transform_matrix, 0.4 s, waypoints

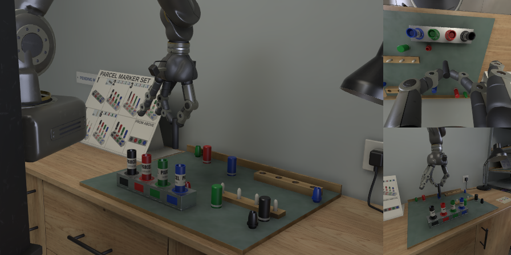R 531 -143 211, 3 5 -100, 42 90 6, 11, tips 0 -20 175, 30 105 173, 0 15 178, -30 95 176. Base. Camera -653 -564 480, 93 29 -23, 31 -95 2
matrix: -0.906 0.422 0.031 0.531 0.423 0.905 0.050 -0.143 -0.007 0.058 -0.998 0.211; gripper: 0.011; thumb: 0.000 -0.020 0.175; index: 0.030 0.105 0.173; middle: 0.000 0.015 0.178; ring: -0.030 0.095 0.176
base: 0.000 0.000 0.000

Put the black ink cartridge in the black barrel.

matrix: -0.907 0.421 0.025 0.485 0.422 0.905 0.056 -0.032 0.001 0.061 -0.998 0.215; gripper: 0.000; thumb: 0.000 -0.002 0.167; index: 0.030 0.109 0.169; middle: 0.000 -0.013 0.164; ring: -0.030 0.096 0.176
